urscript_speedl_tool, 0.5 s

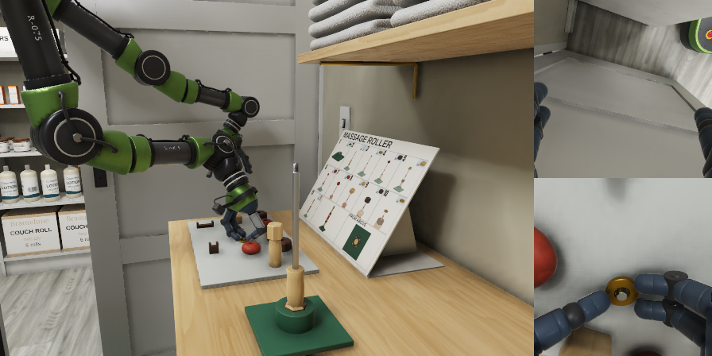R -60 367 915, 4 99 12, -77 -5 63, 18, tips 0 -19 128, 12 17 131, -12 16 130. L -136 271 1325, 0 100 0, -89 0 -46, 126, tips 0 75 145, 12 -74 147, -12 -74 147. Base. Camera 378, 0 22 98, 100 1 0

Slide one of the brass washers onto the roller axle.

speedl(in_tool([-0.001, 0.000, -0.007, 0.00, 0.00, 0.00]), a=5) # right
rq_move(230) # right
set_thumb([0.000, 0.003, -0.002]) # right
set_index([0.000, -0.001, -0.001]) # right
set_middle([0.000, -0.001, 0.000]) # right
speedl(in_tool([0.000, 0.000, 0.000, 0.00, 0.00, 0.00]), a=5) # left
rq_move(0) # left
set_thumb([0.000, 0.000, 0.000]) # left
set_index([0.000, 0.000, 0.000]) # left
set_middle([0.000, 0.000, 0.000]) # left
set_base([0.000, 0.000, 0.000])
